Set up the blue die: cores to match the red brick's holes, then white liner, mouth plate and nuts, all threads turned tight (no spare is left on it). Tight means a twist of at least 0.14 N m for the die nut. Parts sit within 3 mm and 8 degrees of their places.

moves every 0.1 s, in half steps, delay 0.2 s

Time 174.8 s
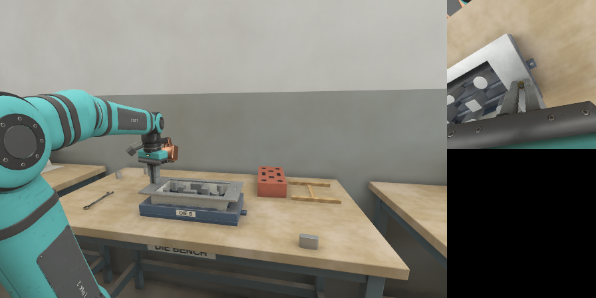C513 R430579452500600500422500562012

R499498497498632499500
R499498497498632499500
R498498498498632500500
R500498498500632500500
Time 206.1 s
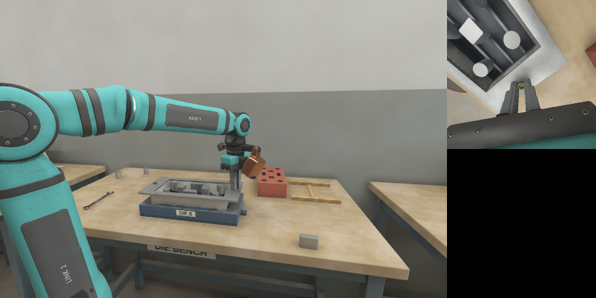C513 R509579435500600500584500555012

R498498499500632500500
R498498499500632500500
R498498500500632500500
R498498500500610502500
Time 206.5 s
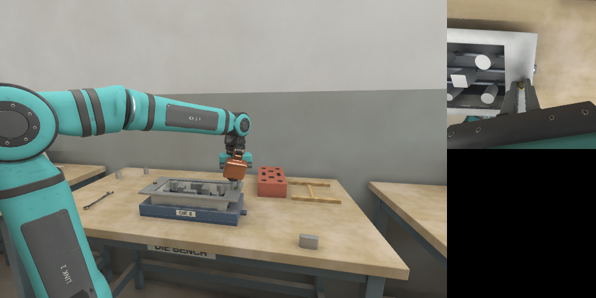C513 R509579435501600500599499487012

R498498501501568502500
hold
hold
hold
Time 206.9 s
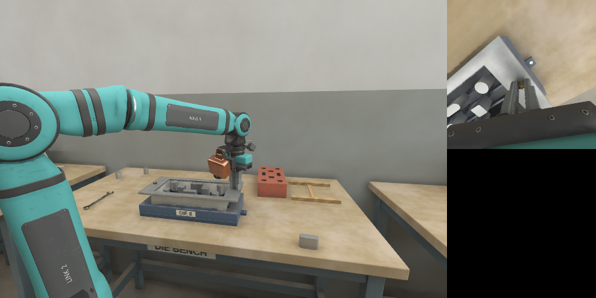C513 R509579435500600499580500441012

R497498500502500499510
hold
R499498498
hold
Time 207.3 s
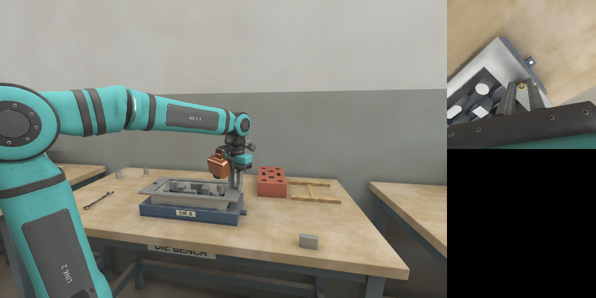C513 R508579435500600500580500440022

R499498498500496500500
R499498498500464500500
R499498498500426500500
R499498498500392500500
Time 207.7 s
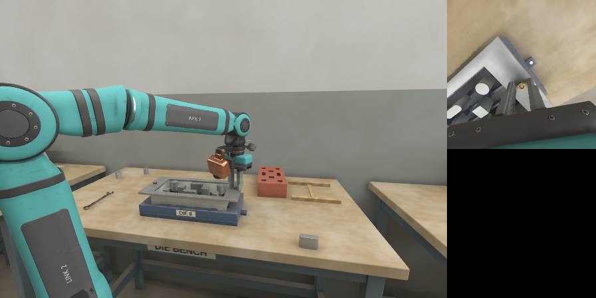C513 R509579435500600500586500450022

R499498498500376500500
R498498499500368500500
R498498498500366500500
R498498498500364500500
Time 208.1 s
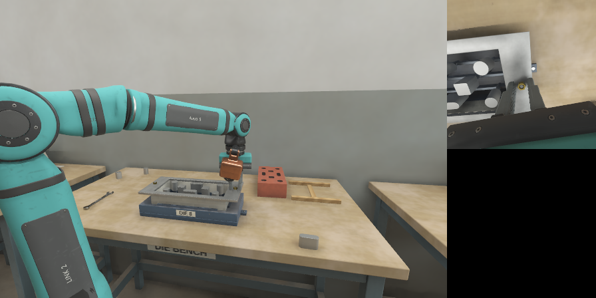C513 R509579435500600500599500512022

R498498499501366498500
R498496499501366498500
R499496499501366499500
R499498498500366500500
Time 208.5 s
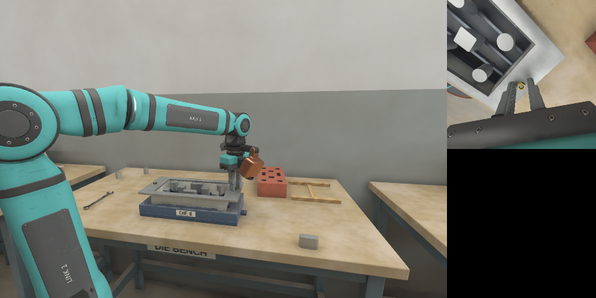C513 R509579435500600500558500582022

R499498498500366500500
R498498498500366500500
R498498498502364500500
R498498498502364500500
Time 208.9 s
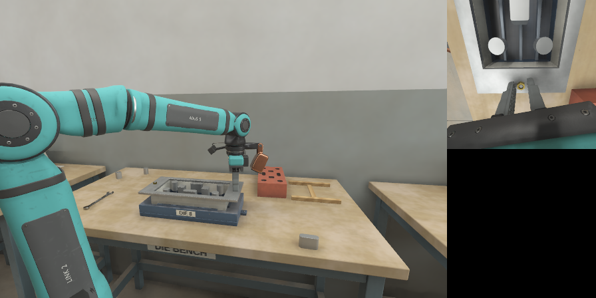C513 R509579435500600500469500595022

R499498497500366500500
R498498499500366500500
R499498499500366500500
R499498498502366499500
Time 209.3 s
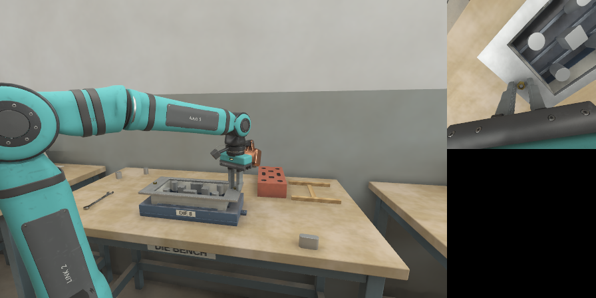C513 R509579435500600500413500550022

R499496498502366499500
R498496498500366500500
R498498498500366500500
R498498499500366500500
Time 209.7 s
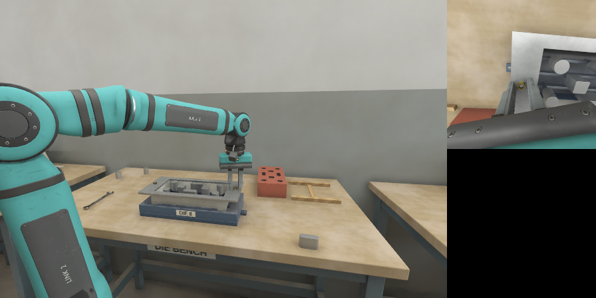C513 R509579435500600500405500470022

R499498497500364500500
R498498499500368500500
R499498498500394500500
R499498498500432500496
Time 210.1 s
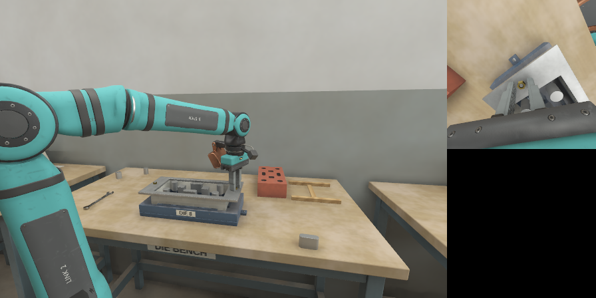C513 R509579435500600500467500406022

R499498498500466500500
R500498498500490500482
R498498500500524500500
R498498500500560500500
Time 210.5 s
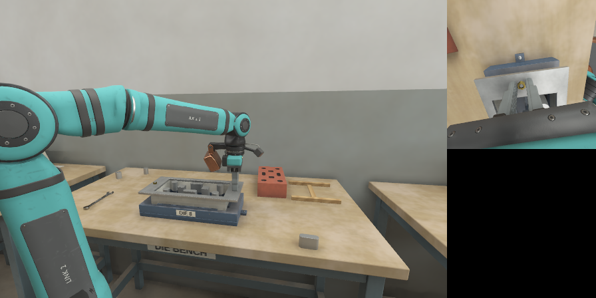C513 R509579435500600500487500401012

R498498500500596500500
R498498501500618500500
R499498498500630500500
R499498498500632500500
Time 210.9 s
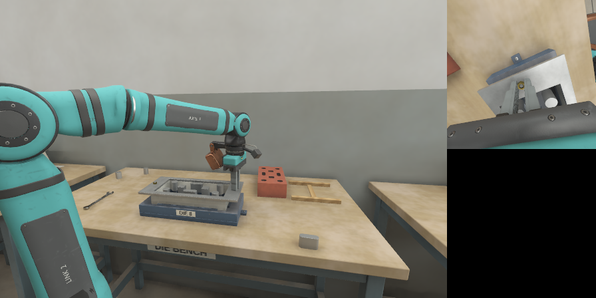C513 R509579435500600500443500418012

R499498499500634500500
R498498499500632500500
R498498499500632500500
R498498500500632500500
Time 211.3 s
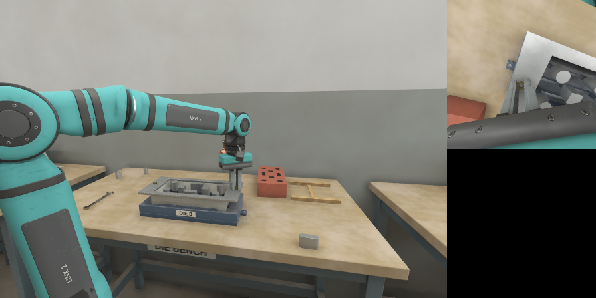C513 R509579435500600500400500495012

R498498500502632500500
R498498499502632499500
R497498499500632500500
R497498500500632500500
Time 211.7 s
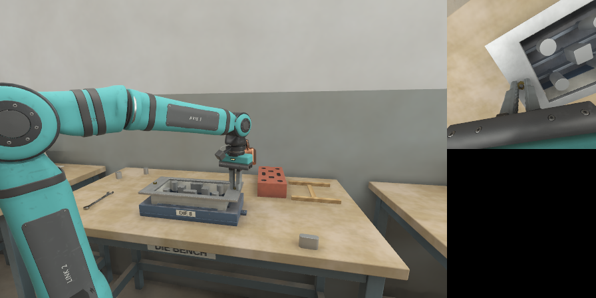C513 R509579435500600500421500562012

R498498499500632500500
R498498499500632500500
R498498499500632500500
R498498500500632500500
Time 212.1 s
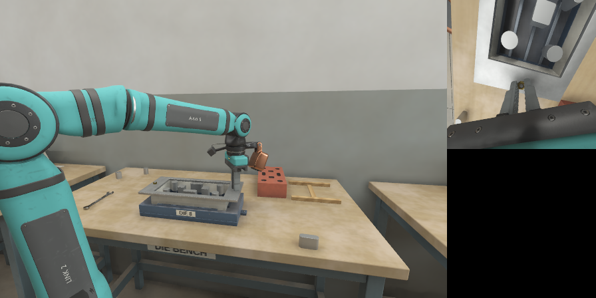C513 R509579435500600501501499600012

R498498500500632500500
R498498501500632500500
R497498499500632500500
R497498500500632500500
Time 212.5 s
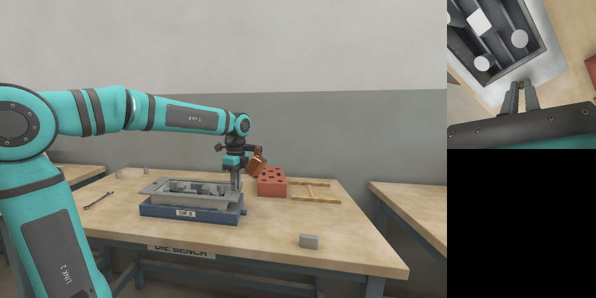C513 R509579435500600500567499575012

R497498500500632500500
R497498501500630500500
R498498500500630502500
R498498500502630502500
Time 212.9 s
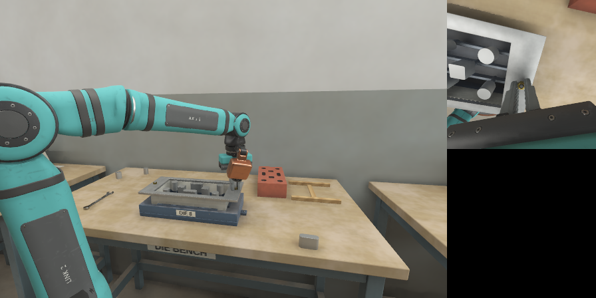C513 R509579435501600500600499493012

R498498500502604500500
R498498501502560499500
R498498501500522500500
hold
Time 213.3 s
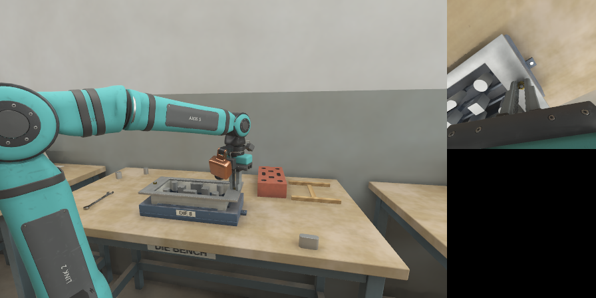C513 R509579435500600500581499441012

hold
R498498501503500500510
hold
hold
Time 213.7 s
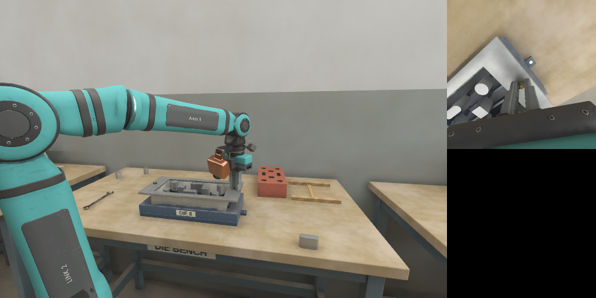C513 R509579435500600500580500440022

R499498498500498500500
hold
R498498497500474500500
R498496497500438500500
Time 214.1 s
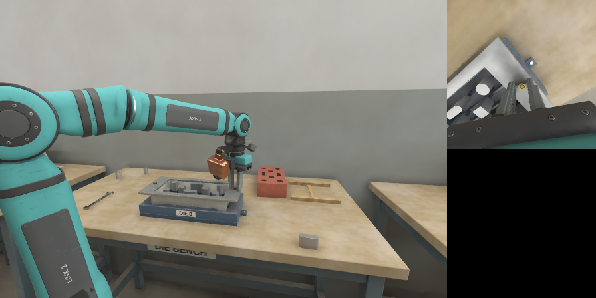C513 R509579435500600500580500440022

R499496498500402500500
R499498498500380500500
R499498498500370500500
R498498498500366498500
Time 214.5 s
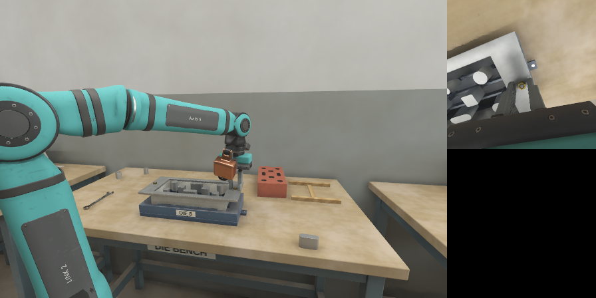C513 R509579435500600500599500486022

R498498498500364498500
R498498499501364498500
R498498499500366500500
R498496499500366500500
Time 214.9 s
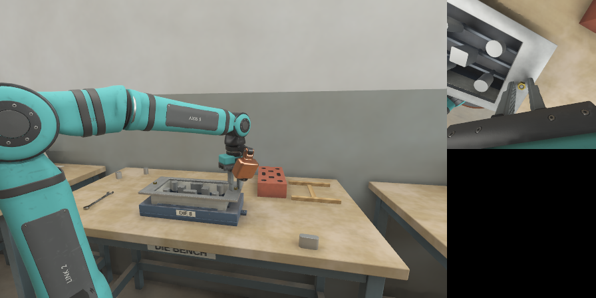C513 R509579435500600500570500571022

R499498498500366500500
R499498498502366499500
R499498498502366499500
R498496498502366500500
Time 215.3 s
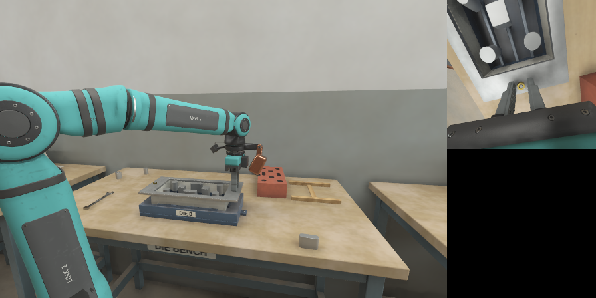C513 R509579435500600500505500600022

R498496498500366500500
R499498497500364500500
R499498497500364500500
R499498499500366500500
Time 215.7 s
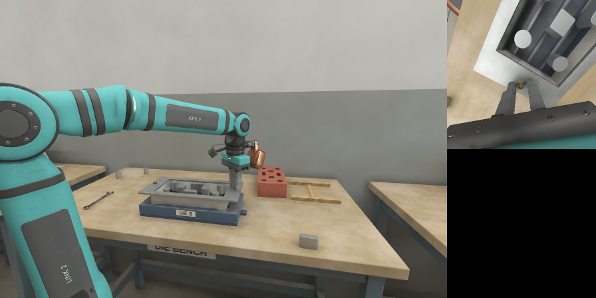C513 R509579435500600500423500563022

R499498498500366500500
R497498499500366500500
R498498498500366500500
R498498498502366500500
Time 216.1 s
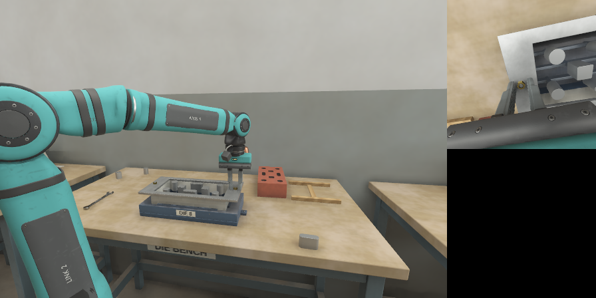C513 R509579435500600500400500496022

R500498498502366500500
R501496498500366500500
R498496499500366500500
R497498500498384501500
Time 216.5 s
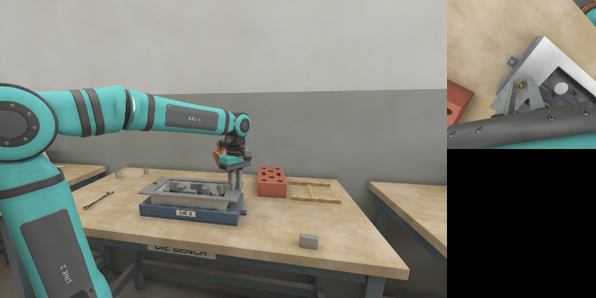C513 R509579435500600500444501417022

R497498499500420500500
R499498498500456500496
hold
hold
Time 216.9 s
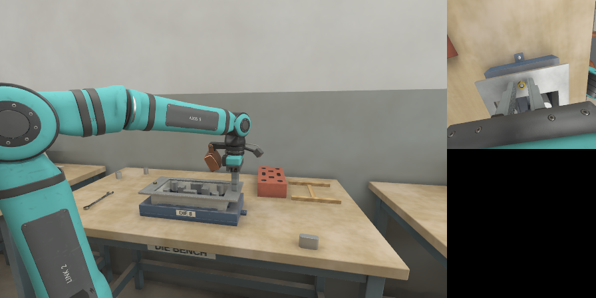C513 R509579435500600500488500401018

hold
R498498500500518500482
R498498500500550500500
R498498500500586500500
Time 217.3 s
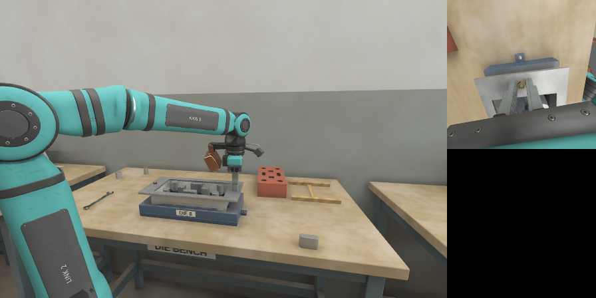C513 R509579435500600500483500401012

R498498500500612500500
R497498499500626500500
R499498498500632500500
R499498499500634500500
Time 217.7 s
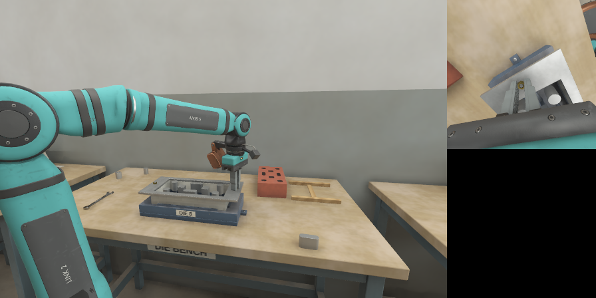C513 R509579435500600500433500426012

R498498499500634500500
R498498499500632500500
R498498500500632500500
R498498500500632498500
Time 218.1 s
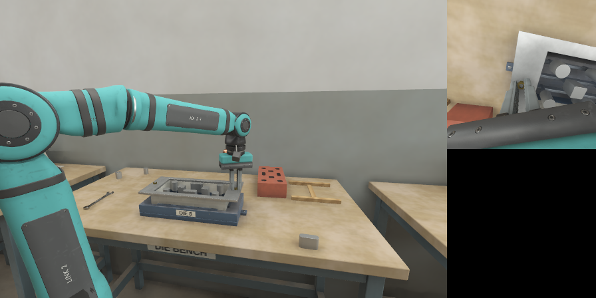C513 R509579435499600500400499499012

R498498500500632498500
R497498499500632500500
R497498499500632500500
R499498499500632500500
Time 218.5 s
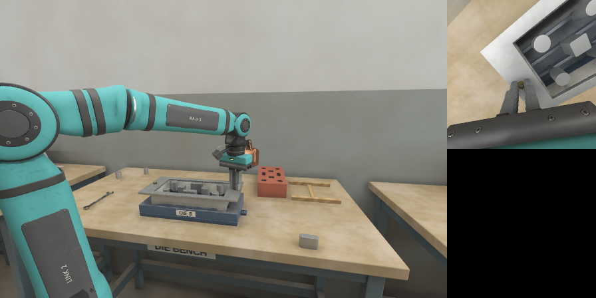C513 R509579435500600500439500579012

R498498499500632500500
R498498499500632500500
R498498500500632500500
R498498500500632500500
